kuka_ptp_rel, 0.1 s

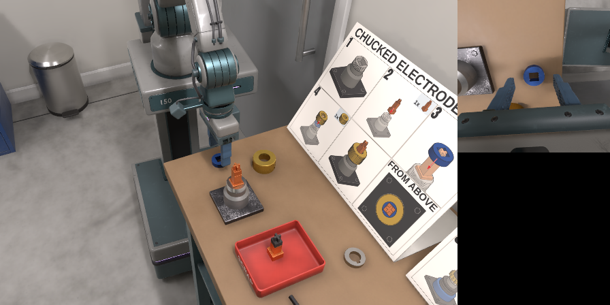R joints 3 21 4 122 -2 37 -94, 475 2 40, 0 0 -100, -99 -10 0, 62. Torso joints 529. Base. Camera 1122 -184 712, -67 22 -71, 31 95 -1

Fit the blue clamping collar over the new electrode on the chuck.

PTP_REL {A1 0.11, A2 0.64, A3 -0.02, A4 0.36, A5 -0.10, A6 -1.02, A7 -0.04}
